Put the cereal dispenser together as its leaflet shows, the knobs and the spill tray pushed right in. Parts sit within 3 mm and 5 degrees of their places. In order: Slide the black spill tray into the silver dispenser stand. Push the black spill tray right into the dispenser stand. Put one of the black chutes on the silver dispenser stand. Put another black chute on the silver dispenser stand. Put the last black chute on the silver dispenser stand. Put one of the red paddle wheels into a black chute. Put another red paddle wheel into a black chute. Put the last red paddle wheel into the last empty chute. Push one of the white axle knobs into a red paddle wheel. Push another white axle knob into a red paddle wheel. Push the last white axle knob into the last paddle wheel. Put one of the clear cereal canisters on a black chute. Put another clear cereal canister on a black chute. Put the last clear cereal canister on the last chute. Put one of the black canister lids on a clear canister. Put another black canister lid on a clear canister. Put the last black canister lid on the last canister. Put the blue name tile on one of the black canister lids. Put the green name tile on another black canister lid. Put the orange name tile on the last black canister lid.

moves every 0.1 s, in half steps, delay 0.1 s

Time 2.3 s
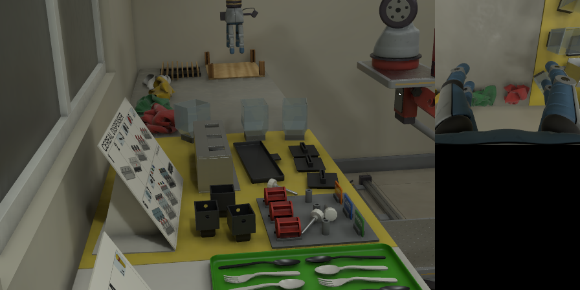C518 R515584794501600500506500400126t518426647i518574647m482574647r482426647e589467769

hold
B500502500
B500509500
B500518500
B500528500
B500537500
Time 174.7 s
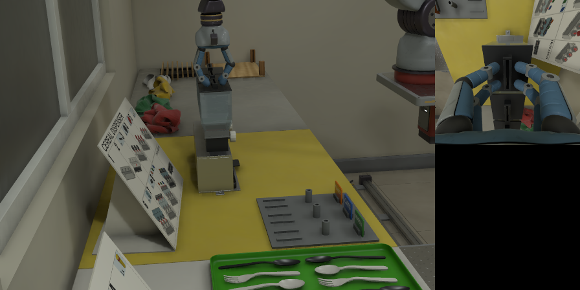C518 R495579635501600500400501491025t519480647i518520647m482520647r482480646e578484664

R500458500
R500470500
R500484500
hold
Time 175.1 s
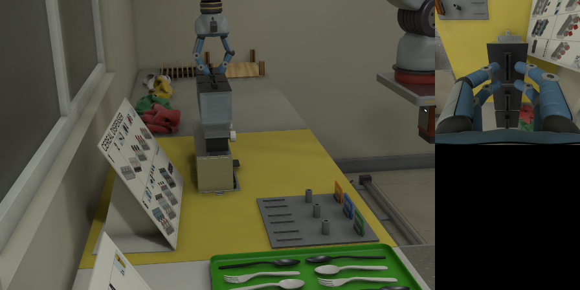C518 R495571635501600500400501491025t519480647i518520647m482520647r482480646e580481665

hold
hold
R501478499t500502500i500498500m500498500r500501501
R507458496i500497499m500497499r500501500
R532468475t500506498i500491497m500491497r500508497
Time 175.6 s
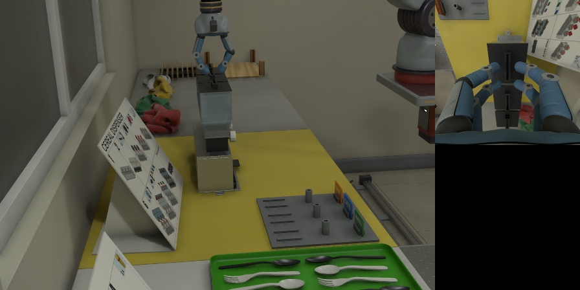C518 R495570635501600500400501491024t519480647i518520647m482520647r482480646e580481665

R561500453t500502500i500498500m500498500r500502500
R582534437t500504499i500495499m500495499r500506499
R588552434t500499501i500502502m500503502r500498502
R590564431i500502501m500502501
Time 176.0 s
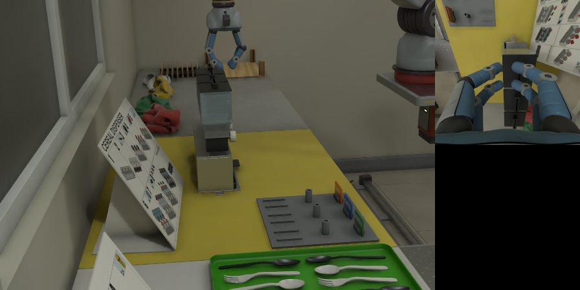C518 R506569627501600500400501491015t519484646i518515646m482515646r482484646e587475662

R593562431
R592564430r500499500
R592564430
R592564430
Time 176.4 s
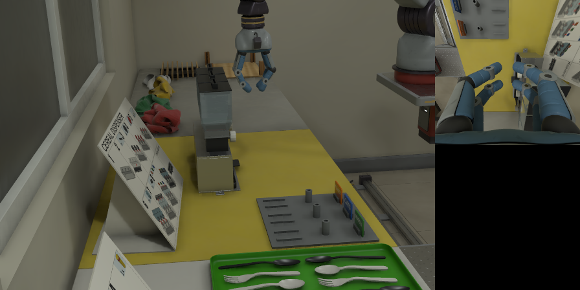C518 R524582613501600500400501491017t519483647i518517647m482516647r482483647e594472654

R592562433500502500500
R592564433
R590564431
R592564430
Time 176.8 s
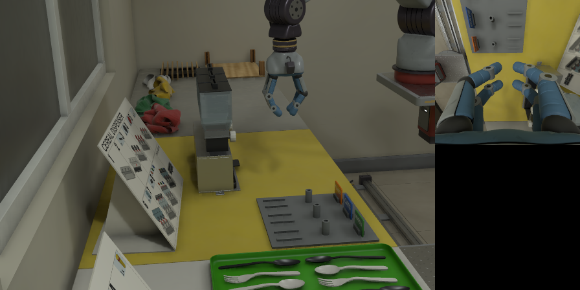C518 R542594599500600501400500492018t519483647i518517647m482516647r482483647e600473645

R592564430
R592564433
R590566434
R582576437
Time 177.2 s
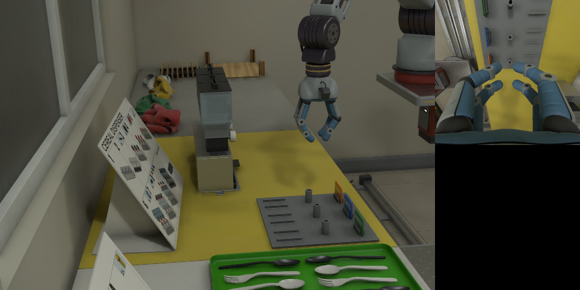C518 R561607585500600501400500492018t519483647i518517647m482516647r482483647e605477633

R571588446
R550596462
R531594477
R514576488497502500500
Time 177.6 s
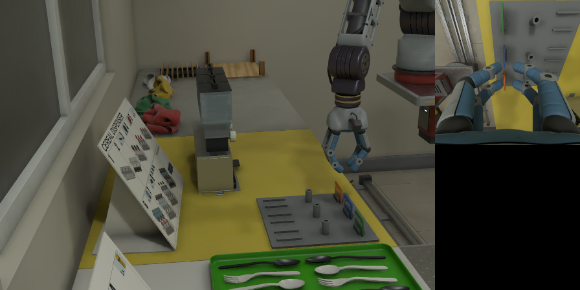C518 R575624574500600501400500492018t519483647i518517647m482516647r482483647e609487621

R506552497
R503524500
R500508500
R500500500
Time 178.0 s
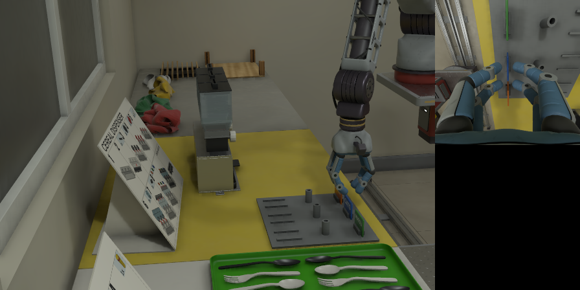C518 R577636573500600500400500493018t519483647i518517647m482516647r482483647e607495616

hold
hold
R500522503
R497544506
R497554506
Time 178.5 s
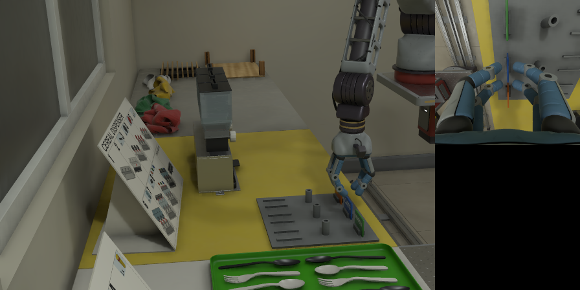C518 R577639573500600500400500493018t519483647i518517647m482516647r482483647e606496616

R499542501
R499524499
R500510500
R500500500
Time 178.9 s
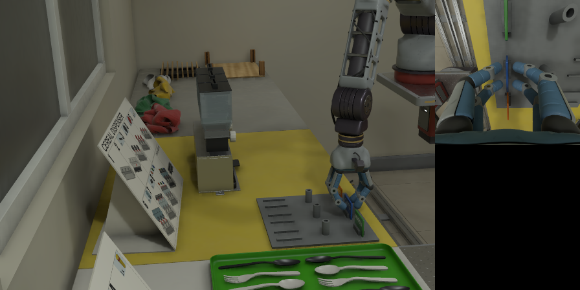C518 R577646573500600500400500493018t519483647i518517647m482516647r482483647e604502613

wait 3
Rt500502500i500498500m500498500r500502500
Rt500505500i500495500m500495500r500505500
Rt500505500i500495500m500495500
Rt500505500i500495500m500495500r500505500
Rt500505500i500495500m500495500r500505500
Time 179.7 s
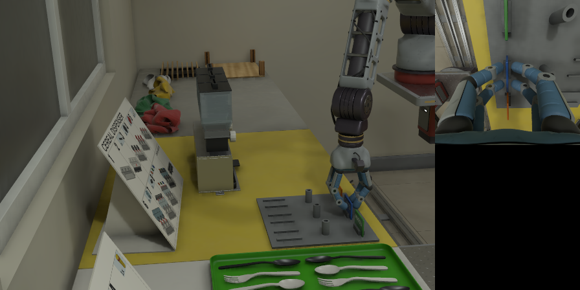C518 R577646573500600500400500493010t519487647i518514647m482513647r482487647e604502613

Rt500505500i500495500m500495500r500505500
Rt500505500i500494500m500494500r500505500
Rt500501500i500499500m500497500
Rt500509495i500487493m500487493r500513493
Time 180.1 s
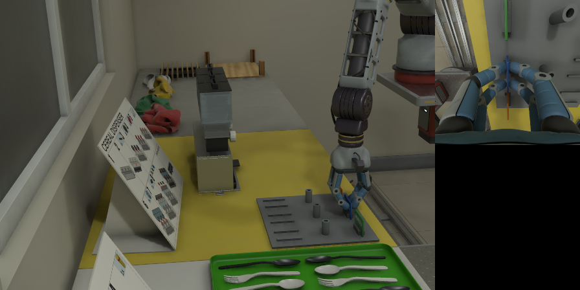C518 R577646573500600500400500493001t519492647i518510647m482509647r482491647e604502613

Rt500517490i500475485m500475485r500525485
Rt500523486i500467479m500467478r500532479
Ri500469480m500469479
Rm500469480
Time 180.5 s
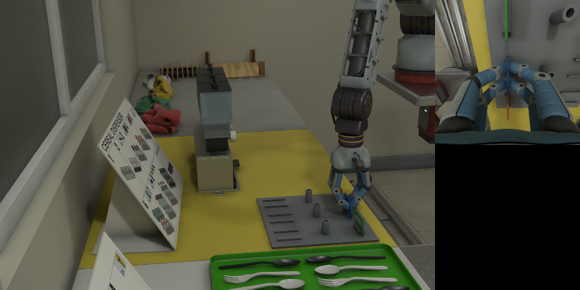C518 R577646574500600500400500493000t519494646i518508646m482507646r482493646e604502613

hold
hold
R500476500
R499448501
R493414510
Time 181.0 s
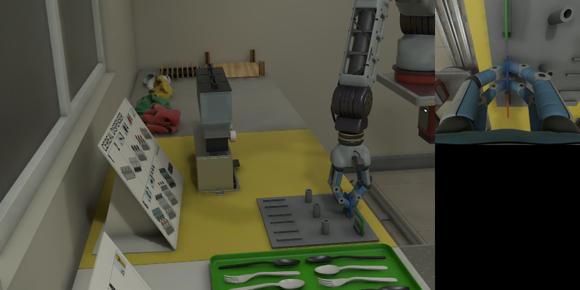C518 R577643573500600500400500493000t519494646i518508646m482507646r482493646e604501614

R482396522501500499500
R466390545504500496500
R449400562504500493500
R436418582505500491500
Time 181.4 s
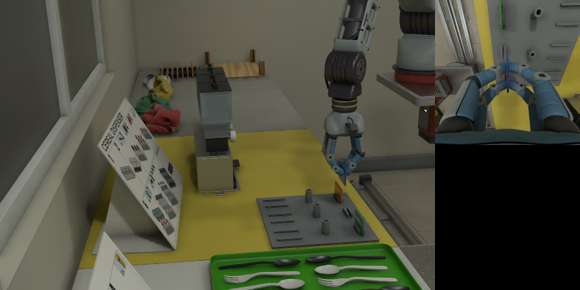C518 R572623580502600501400502493000t519494646i518508646m482507646r482493646e607487622

R427432591505500489500
R423442595505500489500
R423444595505500489500
R425446597507498490500
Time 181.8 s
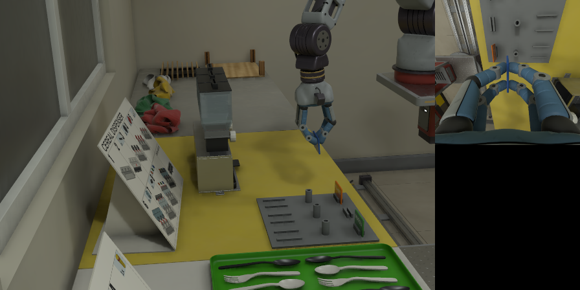C518 R558609598509600503401509493000t519494646i518508646m482507646r482493646e601478637

R423446598507498490500
R423446598505500491500
R422444597505500491500
R422444597505498489500
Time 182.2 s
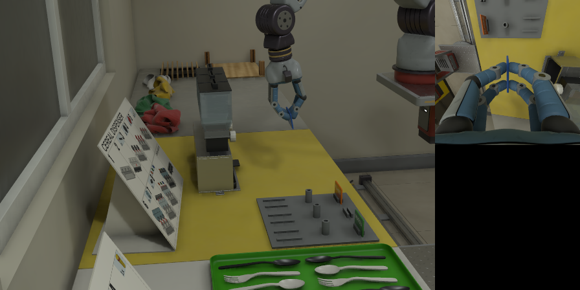C518 R543598618516598507402517493000t519494646i518508646m482507646r482493646e594475650

R425446597505498489500
R425448597505500489500
R425446597507500490500
R423446598507500490500
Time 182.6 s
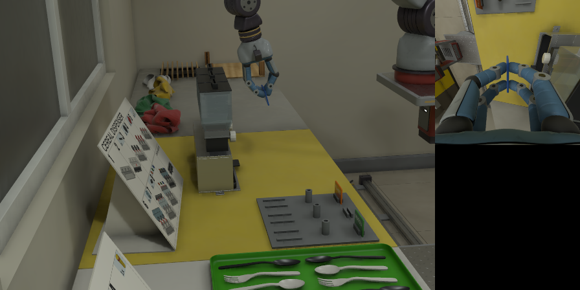C518 R528587638524597510403525492000t519494646i518508646m482507646r482493646e587475661

R425444597505498491500
R423446598504498490500
R425446597505498489500
R423448598505500489500
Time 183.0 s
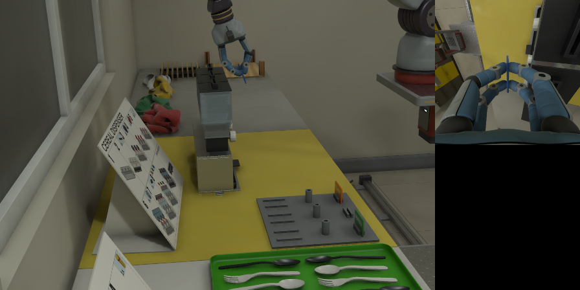C518 R513576657531594512405532492000t519494646i518508646m482507646r482493646e580480670

R426446595507500490500
R429450592505500491500
R431452587505498491500
R437474578504498490500
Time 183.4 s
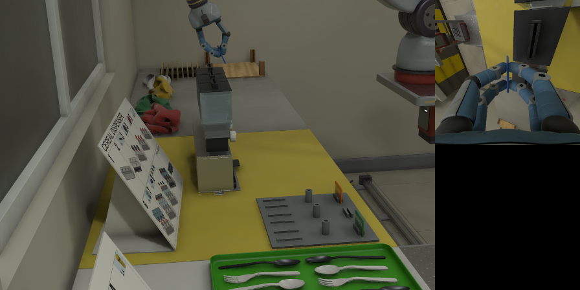C518 R500566675536592515408538493000t519494646i518508646m482507646r482493646e569492679

R445504569504498493500
R462530549503500494500
R481538526503500497500
R492534506
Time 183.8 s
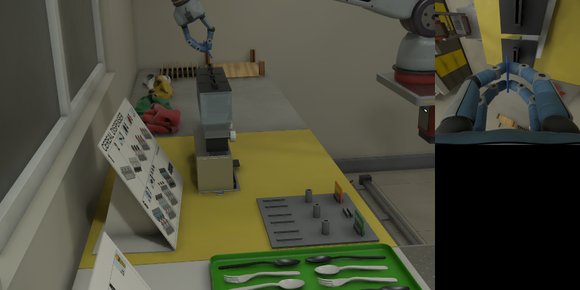C518 R489565689541589517410543494000t519494646i518508646m482507646r482493646e557516685

R500516500
hold
hold
hold
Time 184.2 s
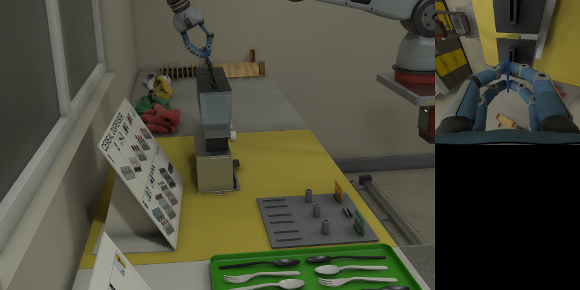C518 R488569690542589518410543494000t519494646i518508646m482507646r482493646e556519685

R498504496499498501500
R498508496
R497510497499498501500
R494510500
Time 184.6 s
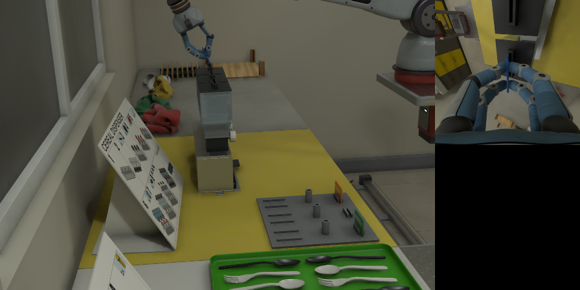C518 R488570689541590518410543493000t519494646i518508646m482507646r482493646e557518685

R494508500
R494508500500500503500
R497504500499500510500
R504498498498500517500
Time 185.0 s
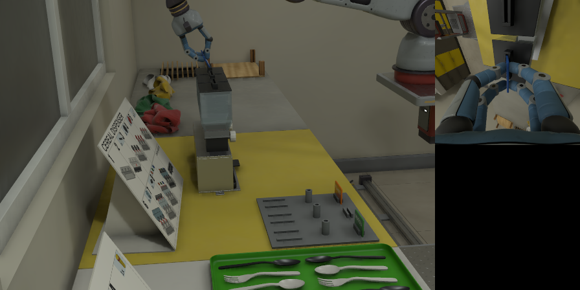C518 R487572689539590518409541492000t519494646i518508646m482507646r482493646e556520685

R510498498498500523500
R513498498498500528500
R516498498498500534500
R518498498497500538500
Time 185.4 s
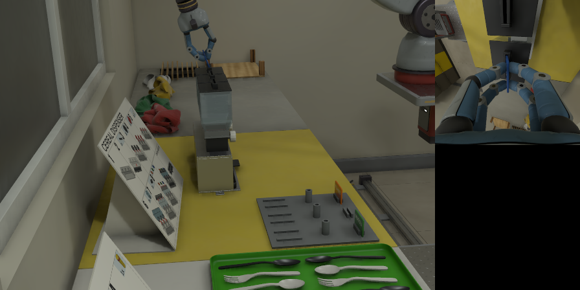C518 R488571689524596516404526492000t519494646i518508646m482507646r482493646e565498685

R520498497497500538500
R517498497497500533500
R513500498498500523500
R507502498499500513500
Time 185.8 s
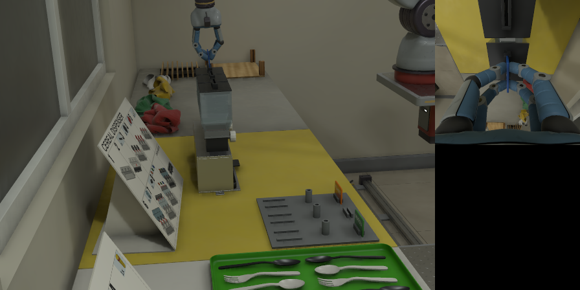C518 R491571688501599515400502492000t519494646i518508646m482507646r482493646e578478686

hold
hold
hold
R500502503493500499500
R500504506487500499500
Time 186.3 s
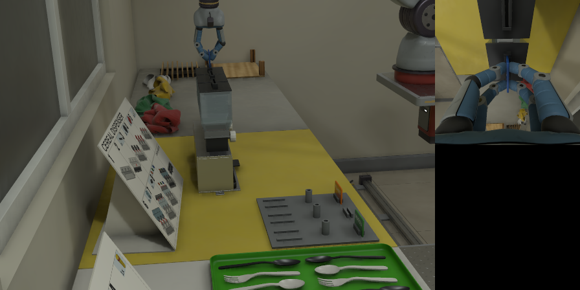C518 R492571688497599515400498492000t519494646i518508646m482507646r482493646e581475686

R499506507484500499500
R499508504487500499500
R499510507487500499500
R500510508490500499500
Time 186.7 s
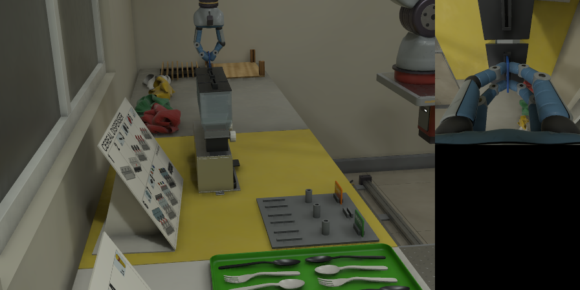C518 R492572689497600507400498492000t519494646i518508646m482507646r482493646e581475689

R500510508492500500500
R500510506493500499500
R499508504
R499504501497500500500
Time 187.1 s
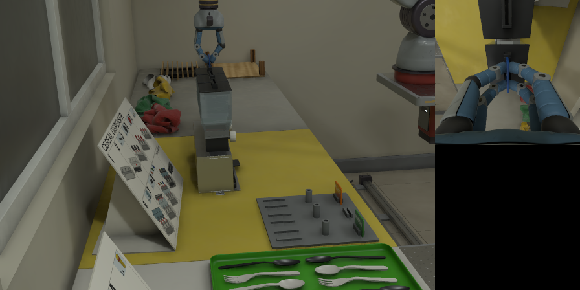C518 R492575690498600499400498492000t519494646i518508646m482507646r482493646e580476691

hold
R500500500
hold
hold
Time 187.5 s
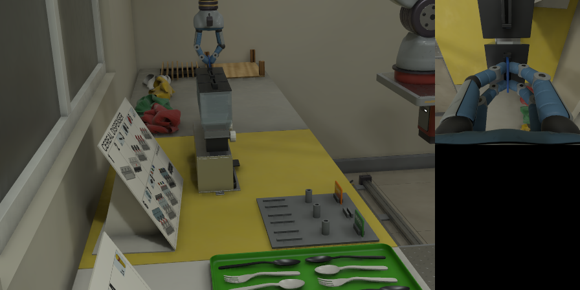C518 R492575690498600498400498492000t519494646i518508646m482507646r482493646e580476692

hold
Rt500511495i500483492m500483492r500517492
Rt500499500i500499500m500499500r500501500
Ri500501500m500501500r500499500
hold
Rt500500499i500500499m500500499r500500499
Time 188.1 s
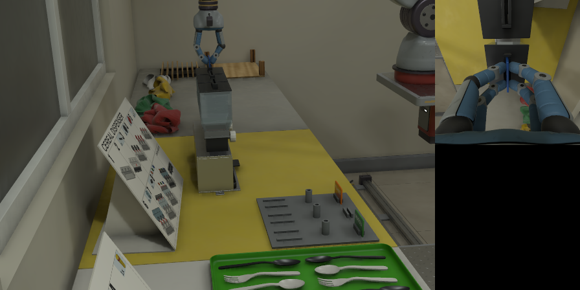C518 R492575690498600498400498492002t519492646i518509647m482509647r482491647e580476692

Ri500500499m500500499r500500499
Rt500495500i500504500m500505500r500496500
Rt500491500i500508500m500509500r500492500
Rr500492500
Ri500504500m500504500r500495500
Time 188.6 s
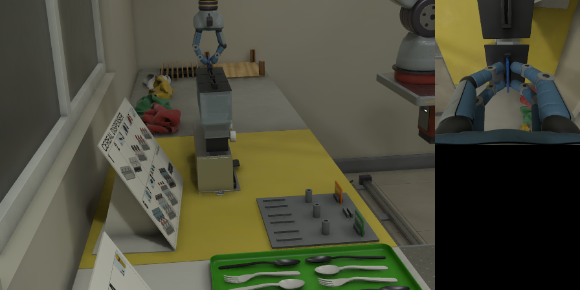C518 R492575690498600498400498492013t519485646i518514646m482514646r482486646e580476692

Rt500499501r500498501
hold
R500488500
R500464500
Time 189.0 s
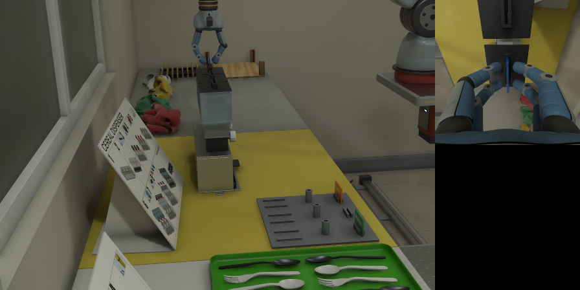C518 R492575690498600498400498492018t519483647i518517646m482517646r482483647e580476692

R508444486
R526438461
R544462431
R557502411
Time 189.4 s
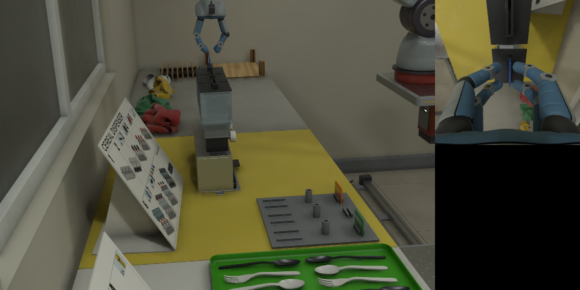C518 R493566687498600498400498492018t519483647i518517646m482517646r482483647e584472690

R563538399
R565552397
R565554397500500497500
R564554395
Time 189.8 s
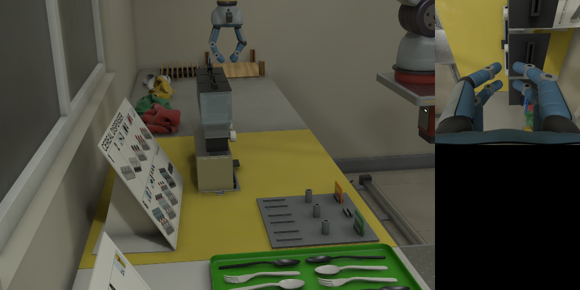C518 R507572665498600499400498492018t519483647i518517646m482517646r482483647e591466682

R564552395
R565552397
R565552397
R565552397
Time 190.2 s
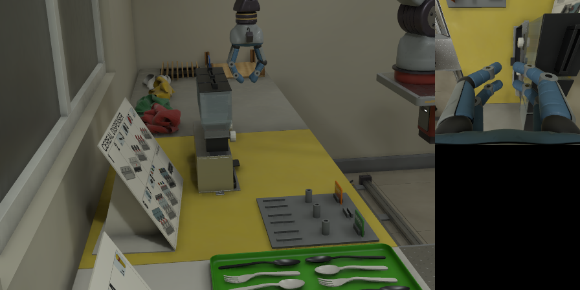C518 R520582644499600499400499492018t519483647i518517646m482517646r482483647e594466672

R565552397
R564552398
R564554398
R565552397
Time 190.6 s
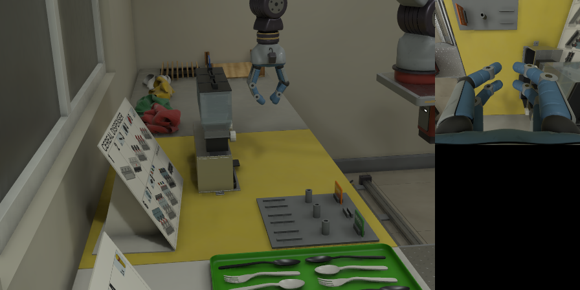C518 R533593624499600499400499492018t519483647i518517646m482517646r482483647e596468660

R565552397
R565552397
R565554397
R565552397501502499500
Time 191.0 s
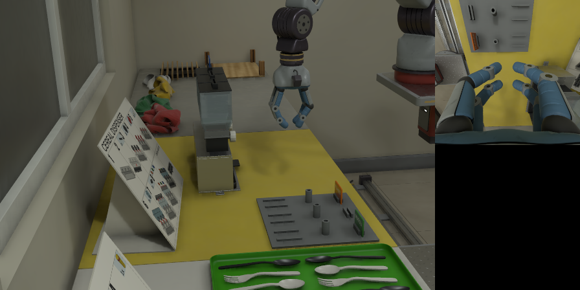C518 R546604603499600499400499492018t519483647i518517646m482517646r482483647e599473646

R565552397
R565552397499500499500
R564552398
R564552398
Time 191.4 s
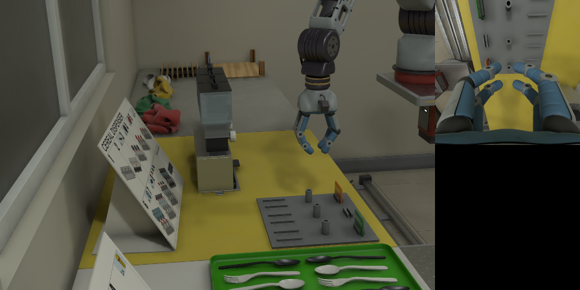C518 R559614582500600500400500493018t519483647i518517646m482517646r482483647e602481631

R565552397500500500500
R565552397
R561554404
R552558417499500499500
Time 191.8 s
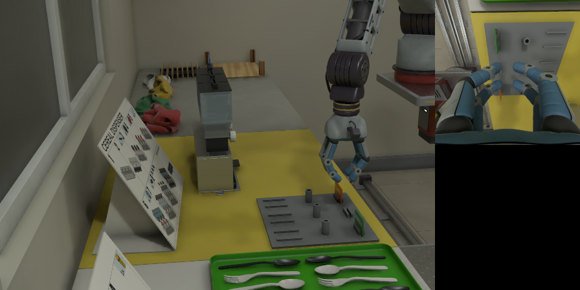C518 R572625561500600500400500493018t519483647i518517646m482517646r482483647e608493617

R537556441
R519548468
R507532490
R501516499
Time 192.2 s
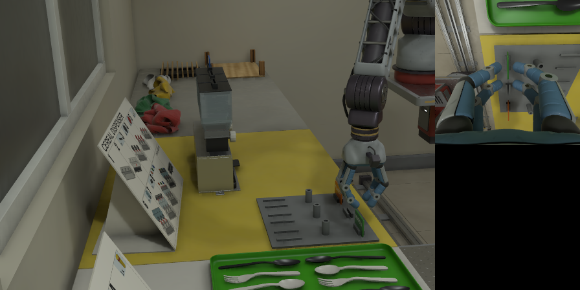C518 R579635550500600500400500493018t519483647i518517646m482517646r482483647e611504608

hold
hold
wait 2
R497522503500502500500
R494542506
